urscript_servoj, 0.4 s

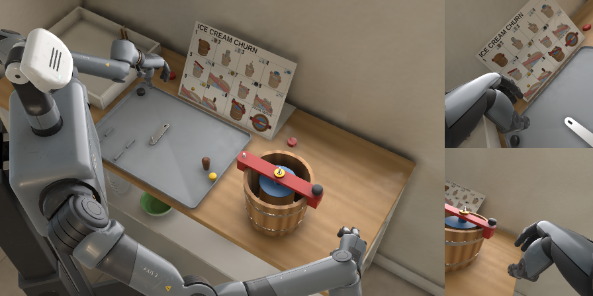R joints 42 41 -26 54 110 -59 -54, 694 -236 243, 5 49 -87, 68 62 38, 39, tips 17 19 124, 26 75 125, 6 75 124, -13 40 67. L joints -51 62 10 114 25 -34 55, 327 560 174, -1 0 -100, -88 -48 1, 39, tips 16 -19 123, 26 -75 125, 6 -74 124, -13 -40 66. Torso joints 845. Base. Camera 260 -834 1572, 13 59 -79, 97 -23 -2
servoj([0.7348, 0.7177, -0.4487, 0.9458, 1.9143, -1.0211, -0.9418]) # right
rq_move(151) # right
set_thumb([0.017, 0.019, 0.124]) # right
set_index([0.026, 0.075, 0.125]) # right
set_middle([0.006, 0.075, 0.124]) # right
set_ring([-0.013, 0.040, 0.067]) # right
servoj([-0.8887, 1.0793, 0.1743, 1.9983, 0.4345, -0.5932, 0.9583]) # left
rq_move(151) # left
set_thumb([0.016, -0.019, 0.123]) # left
set_index([0.026, -0.075, 0.125]) # left
set_middle([0.006, -0.074, 0.124]) # left
set_ring([-0.013, -0.040, 0.066]) # left
set_torso([0.845])
set_base([0.000, 0.000, 0.0000])

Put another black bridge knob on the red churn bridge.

servoj([0.7360, 0.7162, -0.4489, 0.9434, 1.9140, -1.0212, -0.9429]) # right
servoj([-0.8182, 0.9831, 0.1375, 1.7132, 0.4467, -0.4853, 0.9465]) # left
set_thumb([0.017, -0.019, 0.123]) # left
set_ring([-0.013, -0.041, 0.066]) # left
set_base([0.000, 0.000, 0.0002])
